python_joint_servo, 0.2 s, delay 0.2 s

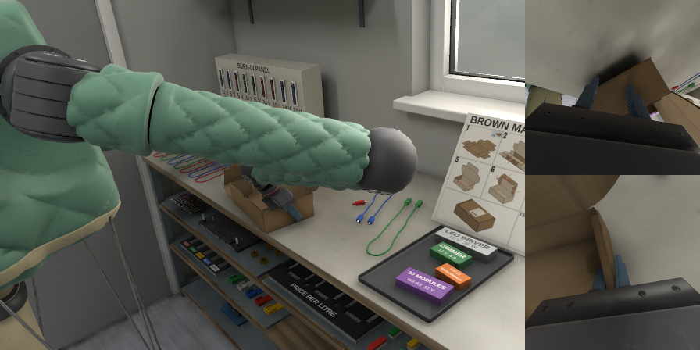R joints 67 38 -105 117 -150 81 -73, 646 -96 22, 47 -11 -88, -24 -97 0, 10. L joints 29 48 -41 105 79 -76 73, 690 236 67, -1 -51 -86, 60 -69 40, 48. Torso joints 778. Base. Camera -111 -1029 699, 53 75 -41, 77 -62 -13
right.servo_j([1.169, 0.661, -1.831, 2.048, -2.615, 1.408, -1.278])
right.gripper.move(0.010)
left.servo_j([0.502, 0.840, -0.720, 1.839, 1.375, -1.333, 1.278])
left.gripper.move(0.048)
torso.move(0.778)
base.move(0.000, 0.000, 0.000)

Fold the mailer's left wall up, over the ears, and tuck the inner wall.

right.servo_j([1.160, 0.654, -1.838, 2.041, -2.643, 1.419, -1.259])
right.gripper.move(0.009)
left.servo_j([0.532, 0.841, -0.756, 1.887, 1.339, -1.346, 1.044])
left.gripper.move(0.056)
